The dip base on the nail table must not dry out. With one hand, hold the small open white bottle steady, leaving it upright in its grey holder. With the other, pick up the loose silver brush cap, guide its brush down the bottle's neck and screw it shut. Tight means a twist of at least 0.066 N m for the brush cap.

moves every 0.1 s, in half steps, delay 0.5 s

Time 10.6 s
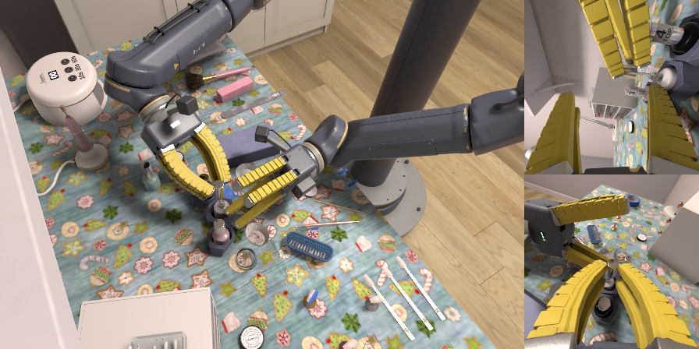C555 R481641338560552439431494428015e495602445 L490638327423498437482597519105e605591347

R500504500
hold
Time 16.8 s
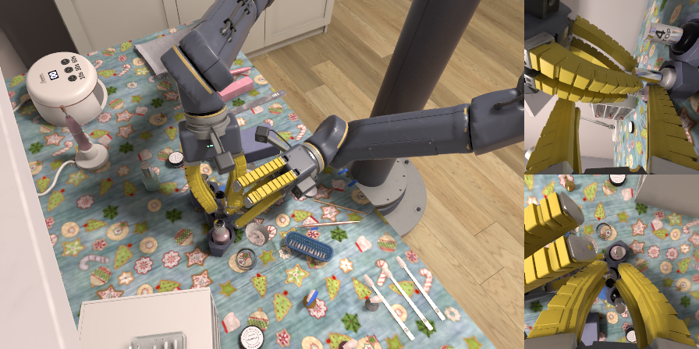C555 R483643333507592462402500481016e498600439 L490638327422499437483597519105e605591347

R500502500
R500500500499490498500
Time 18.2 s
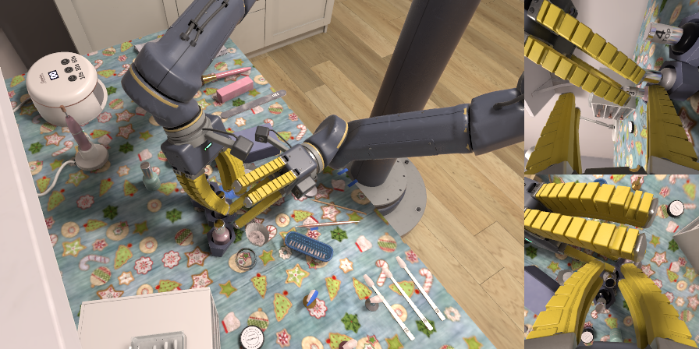C555 R486642335534592481449501414025e496588429 L490638327422499437483597519105e605591347

hold
hold
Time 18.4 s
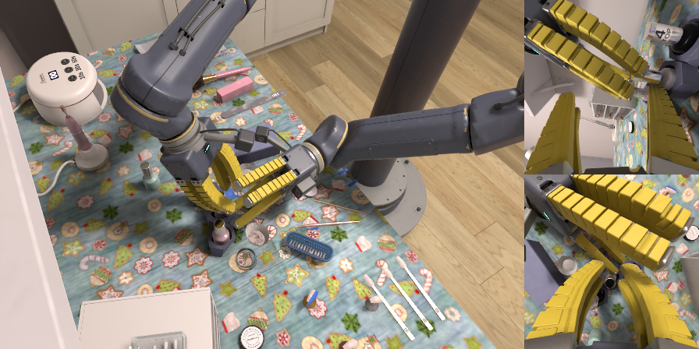C555 R486643336539592491476500403025e499580421 L490638327422499437483597519105e605591347

hold
R498502497500512500500
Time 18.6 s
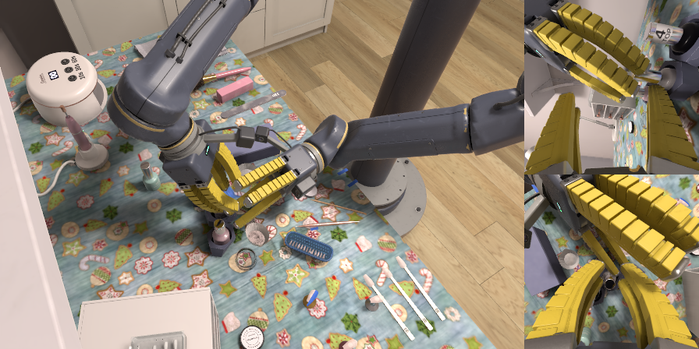C555 R486643336540592495488500401025e502572414 L490638327422499437483597519105e605591347

R498502494500530500500
R497502492498552501500
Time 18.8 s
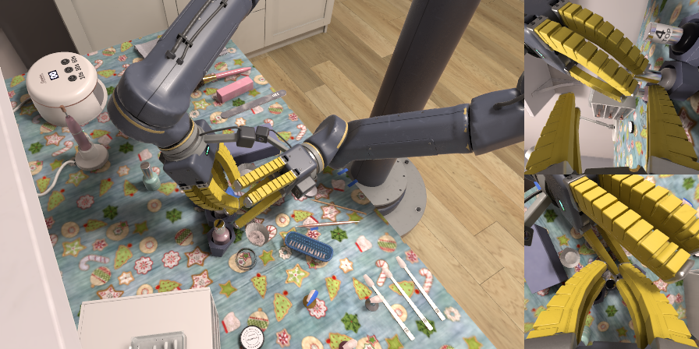C555 R486643337539592496489501401016e503571413 L490638327422499437483597519105e605591347

R494502489498576501500
R492504489499590498500
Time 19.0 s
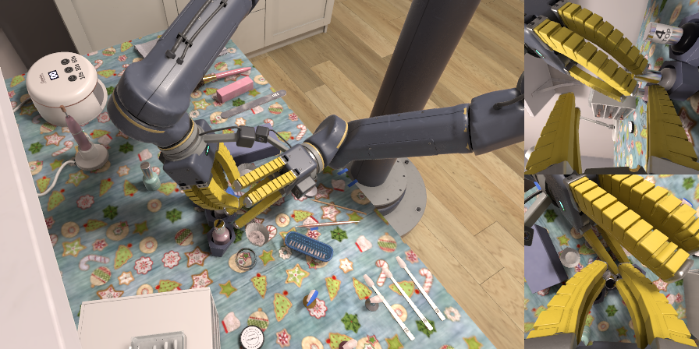C555 R486643337539592496489501401016e502571413 L489638327422499437483597519105e605591347

R490504490499594498500
R490502490499594498500
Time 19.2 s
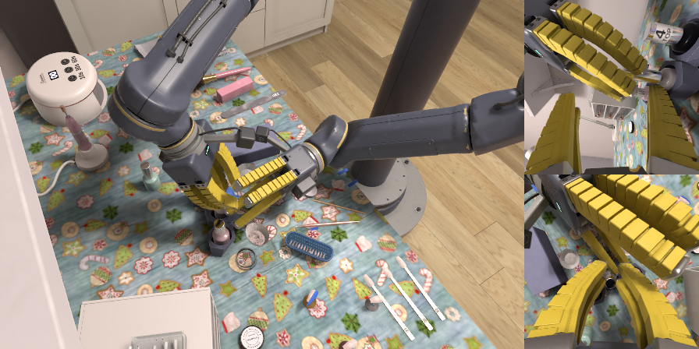C555 R486643336539592494482501402016e502573415 L490638327422499437483597519105e605591347

R490502493499594498500
R489502496499582498500
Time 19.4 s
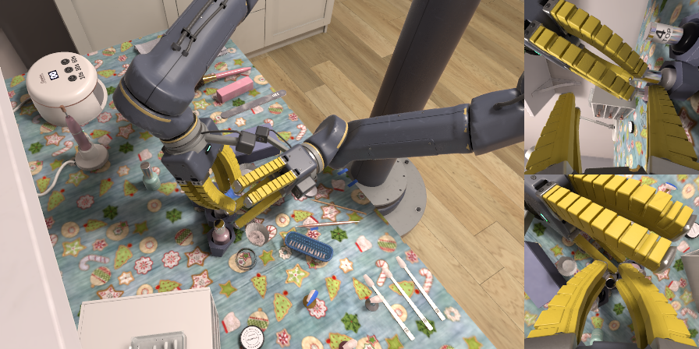C555 R486643335535592485461500408016e499580421 L490638327422499437483597519105e605591347

R492502496499564498500
R496502498499542498510
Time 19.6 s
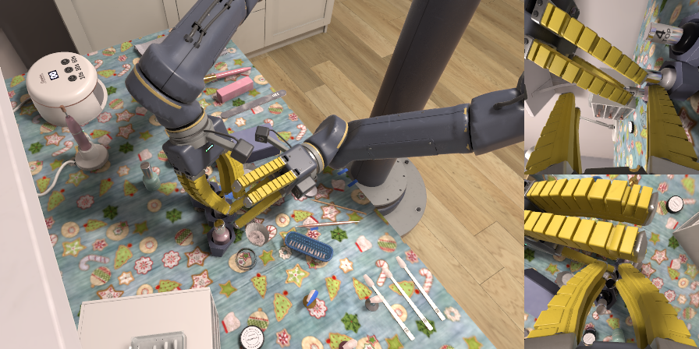C555 R485643334528592474432500427016e497589429 L489638327422499437483597519105e605591347

R499502498500518500508
hold
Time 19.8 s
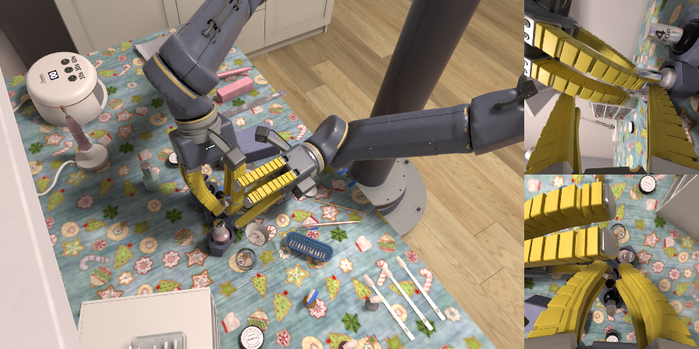C555 R484643333518592466411500454016e496595435 L489638327422499437483597519105e605591347

hold
R500502500
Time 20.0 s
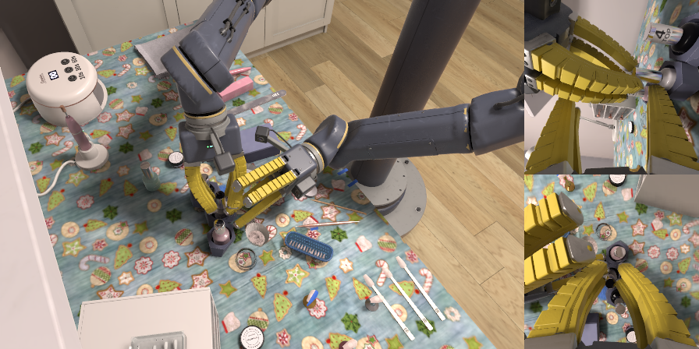C555 R483643333507592462402500481016e497599439 L489638327422499437483597519105e605591347

hold
R500500500500490500500
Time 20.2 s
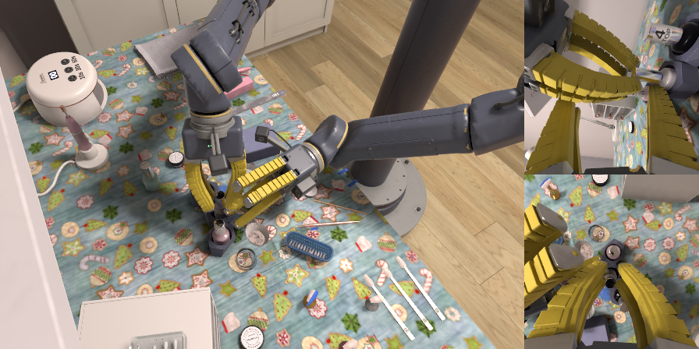C555 R483643333502592461400500494016e498601440 L489638327422499437483597519105e605591347

R503498500500472500500
R506496501500448500500
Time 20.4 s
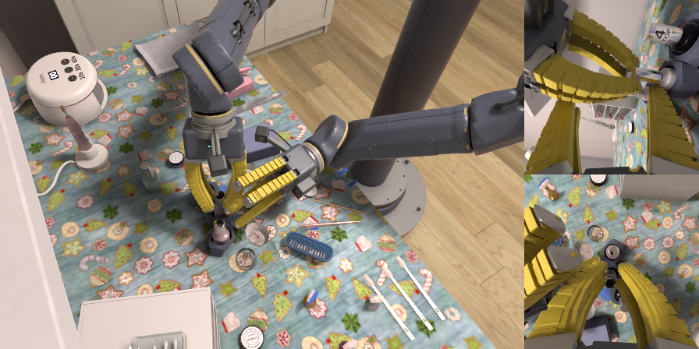C555 R483643333502592461400500494025e498601440 L489638327422499437483597519105e605591347

R507494502500424500500
R509496506500412500500
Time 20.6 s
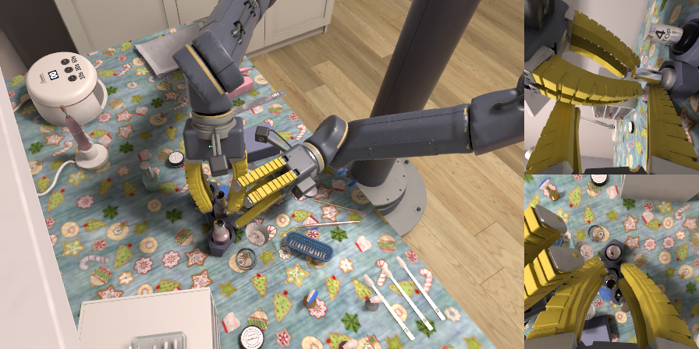C555 R483643333502592461400500494025e498601440 L490638327422499437483597519105e605591347

R508498507502408499500
R508502507502406499500
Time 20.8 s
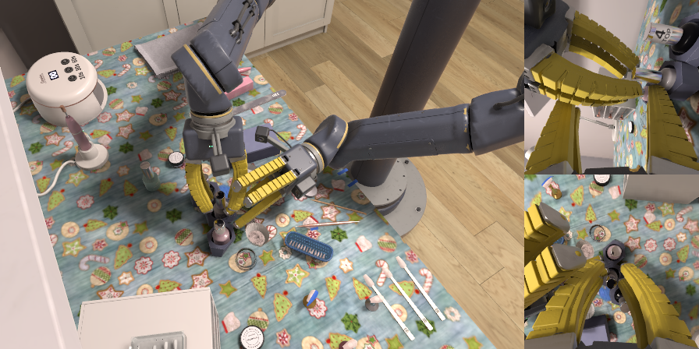C555 R483643333504592461401500489025e498601440 L490638327422499437483597519105e605591347

R506502508500406500500
R504504509500418500500
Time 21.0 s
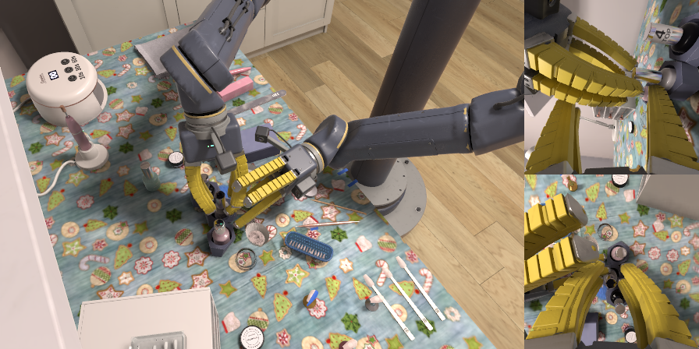C555 R484643333513592463406500466025e496599439 L490638327422499437483597519105e605591347

R503506508500436500500
R501508504500460500486
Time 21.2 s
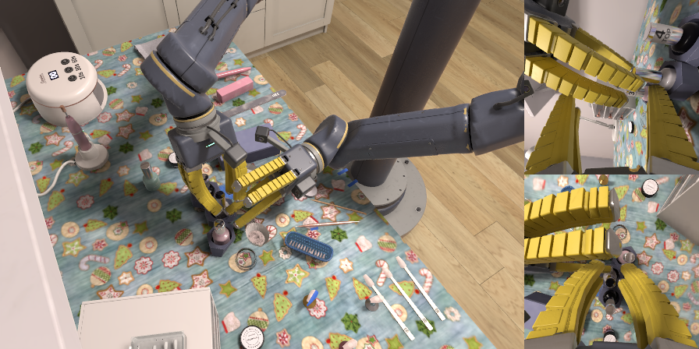C555 R485642334524592470422500437025e495594436 L490638327422499437483597519105e605591347

R498506504501482502500
hold
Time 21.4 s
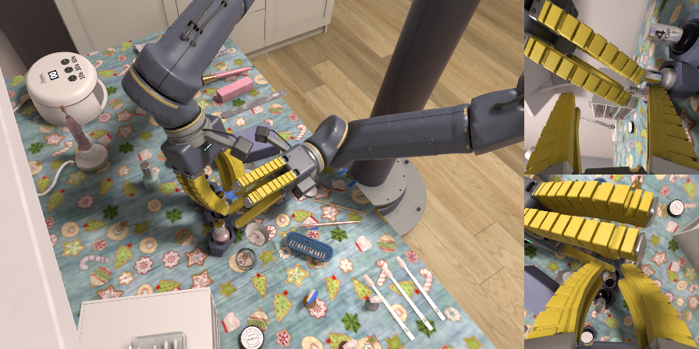C555 R486642335536592483457500410025e497583425 L490638327422499437483597519105e605591347

hold
hold
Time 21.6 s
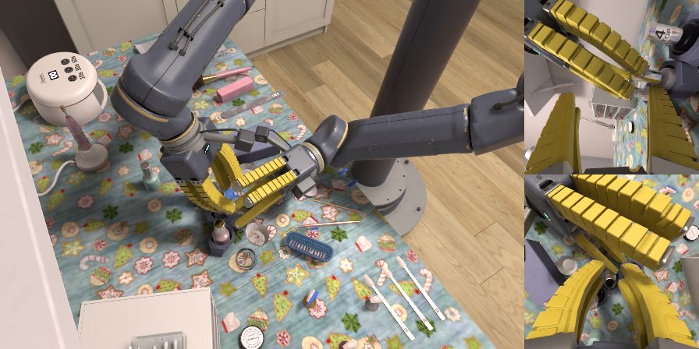C555 R486643336539592491476500403025e498579421 L489638327422499437483597519105e605591347

R499502498
R499502496500512500494
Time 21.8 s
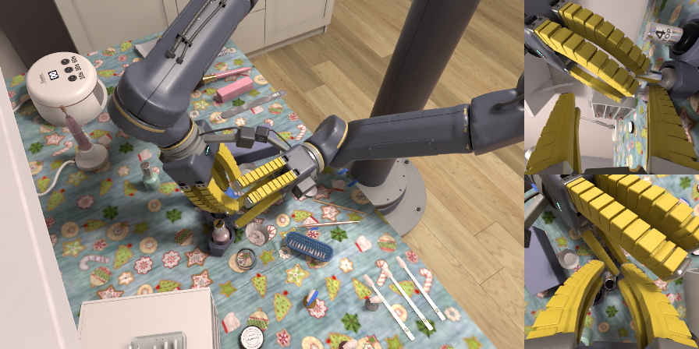C555 R486643336540592495488500401025e502572414 L490638327422499437483597519105e605591347

R498502494500530500500
R497504492500552500500
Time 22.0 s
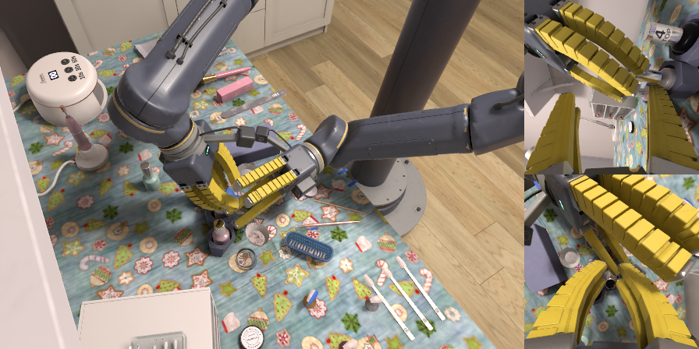C555 R486643337539592496489500401016e502571414 L489638327422499437483597519105e605591347

R494504489500574500500
R492504489497590500500
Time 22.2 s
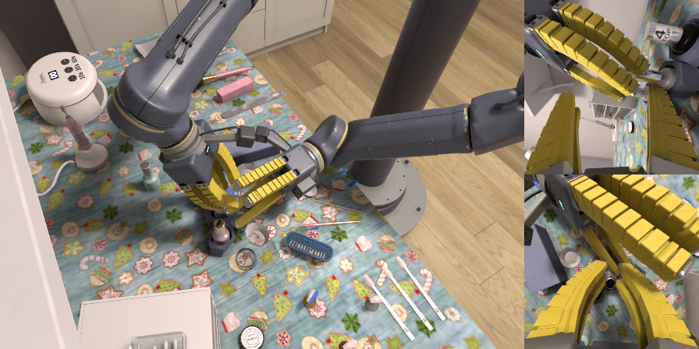C555 R486643337539592496489501401016e502571414 L489638327422499437483597519105e605591347

R490502490497594500500
R491504492499594498500
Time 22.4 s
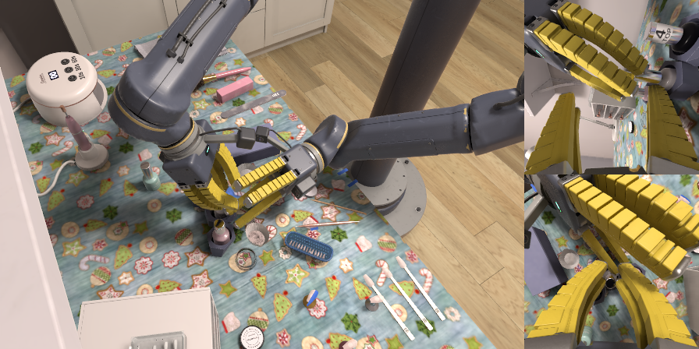C555 R486643336538592494482501402016e502573415 L490638327422499437483597519105e605591347

R490504493499594498500
R491504494499582498500
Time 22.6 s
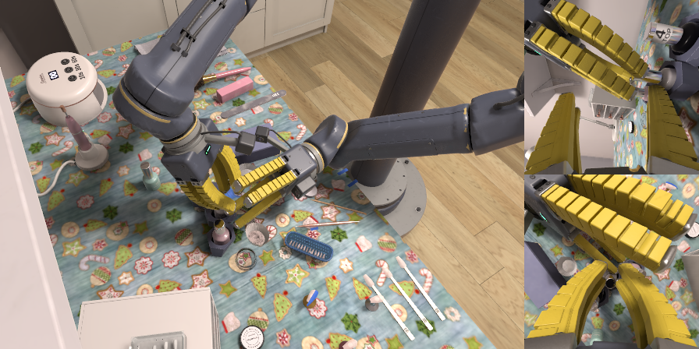C555 R486643335534592483454501411016e497584425 L490638327422499437483597519105e605591347

R492504496499564498500
R496502498499542498510
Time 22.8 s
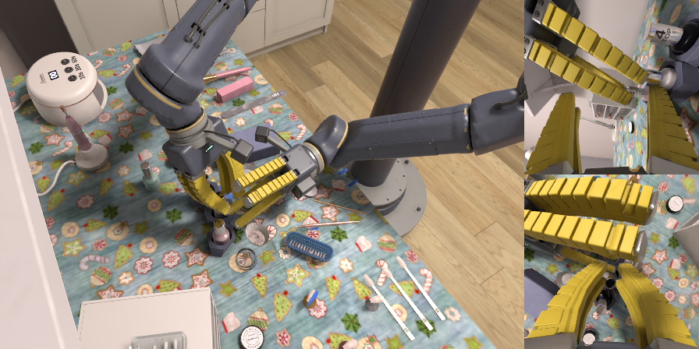C555 R485643334528592474432500427016e496589429 L489638327422499437483597519105e605591347

R499502498500520500508
hold
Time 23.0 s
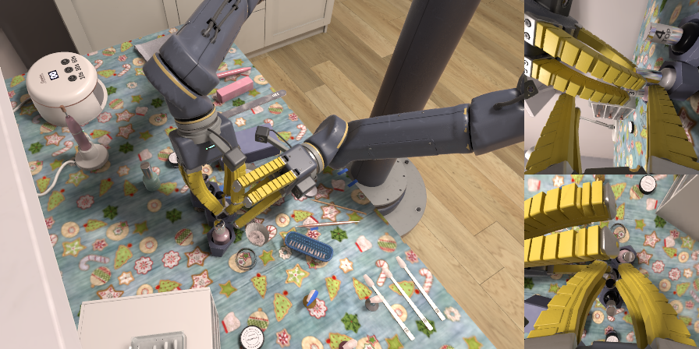C555 R484643333518592466411500454016e495595436 L489638327422499437483597519105e605591347

hold
hold
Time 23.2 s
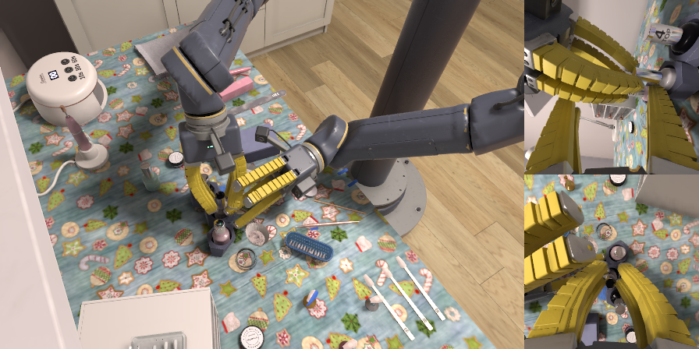C555 R483643333506592461401500486016e496599440 L489638327422499437483597519105e605591347

hold
hold
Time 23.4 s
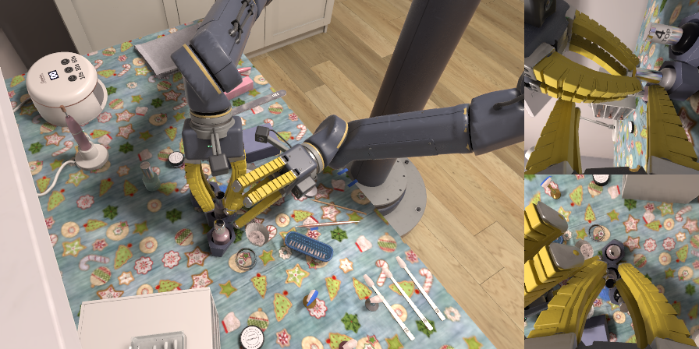C555 R483643333503592461400500493015e497600440 L489638327422499437483597519105e605591347

hold
hold
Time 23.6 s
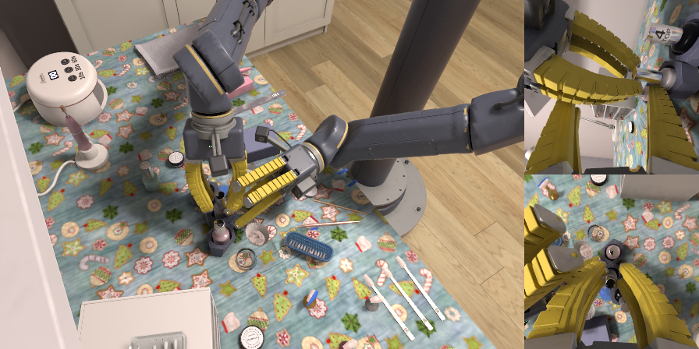C555 R483643333502592461400500494025e497600440 L489638327422499437483597519105e605591347

R497502500
hold
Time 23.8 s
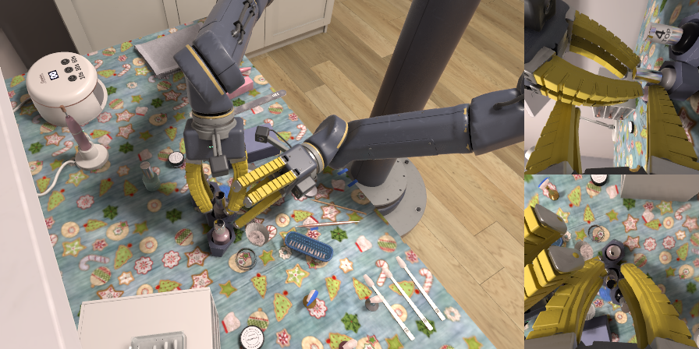C555 R483643333502592461400500494025e497600440 L489638327422499437483597519105e605591347

R497502500
hold
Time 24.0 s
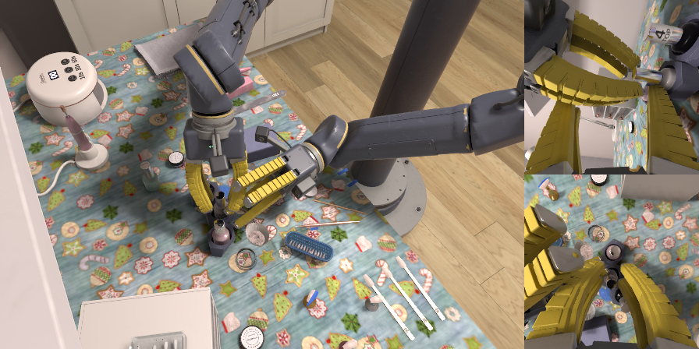C555 R483643333502592461400500494025e497600440 L489638327422499437483597519105e605591347

hold
R502498499500480500500
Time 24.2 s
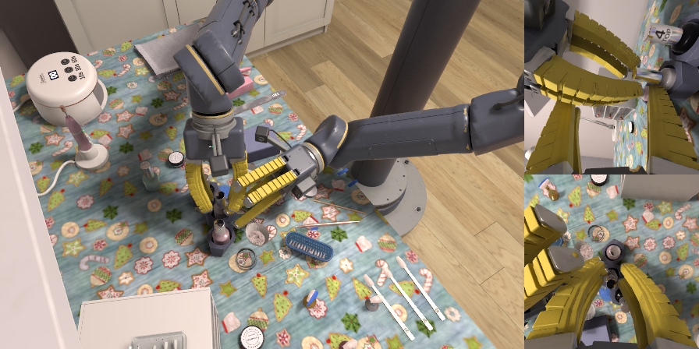C555 R483643333502592461400500494025e497600440 L489638327422499437483597519105e605591347

R506496501500458500500
R507496502502436499500
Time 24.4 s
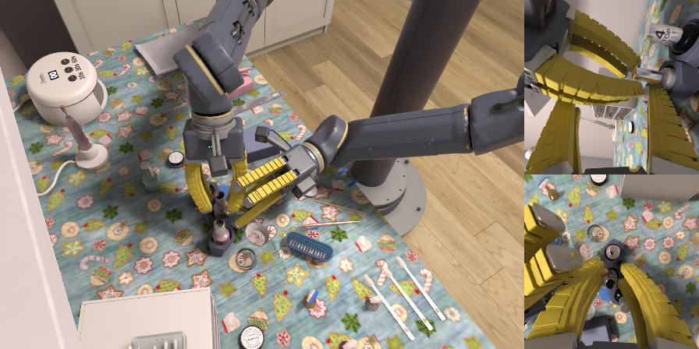C555 R483644333502592461400500494025e497600440 L489638327422499437483597519105e605591347

R510498503502418499500
R509496506499408498500
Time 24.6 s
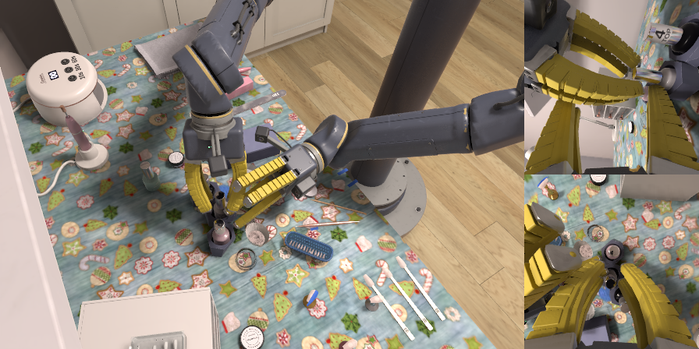C555 R482644333502592461400500494025e497600440 L489638327422499437483597519105e605591347

R509500508499406498500
R506502508500408500500
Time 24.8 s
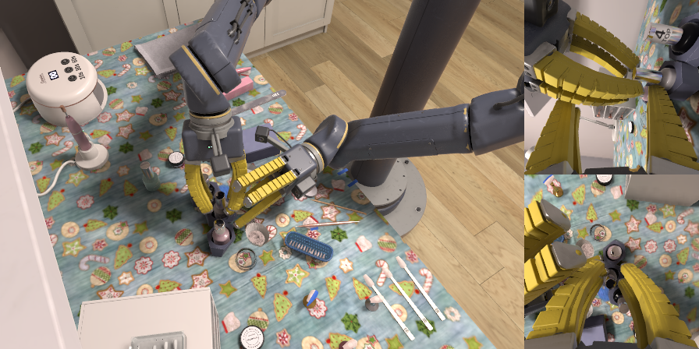C555 R483643333506592461401500484025e496600440 L489638327422499437483597519105e605591347

R506504508500410500500
R503506508500426500500
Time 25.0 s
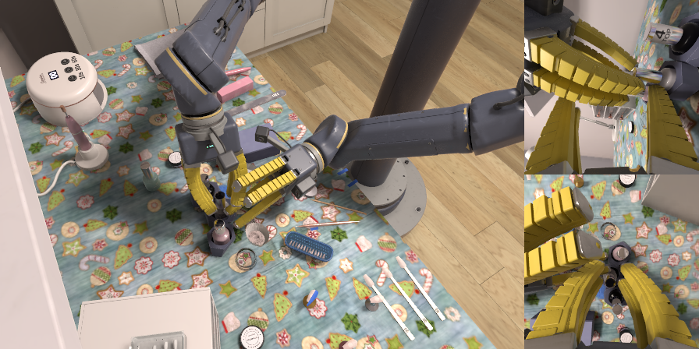C555 R484643333516592465409500459025e495597438 L489638327422499437483597519105e605591347

R502506506501448502486
R501506504501472502500
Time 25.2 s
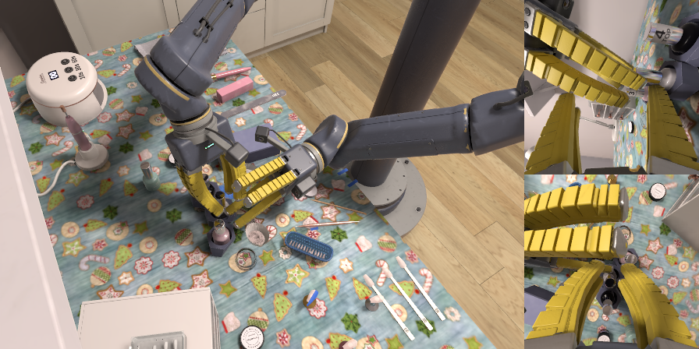C555 R485643334528592472429500430025e494592434 L489638327422499437483597519105e605591347

R497504502501490502500
hold
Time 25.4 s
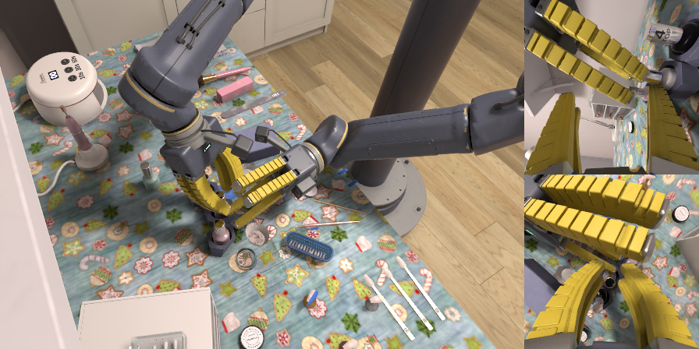C555 R486643335537592486464500407025e497581423 L489638327422499437483597519105e605591347

R499500498
hold
